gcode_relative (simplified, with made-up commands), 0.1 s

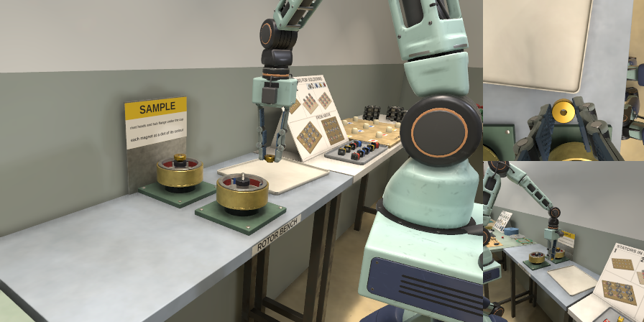R 384 -193 112, 0 -1 -100, -100 -9 0, 28. Base. Camera 61 640 358, 42 -86 -29, -89 -45 4

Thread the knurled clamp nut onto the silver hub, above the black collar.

G91 G1 X0.3 Y24.4 Z8.4 A0.0 B-0.2 C9.2 S17.9
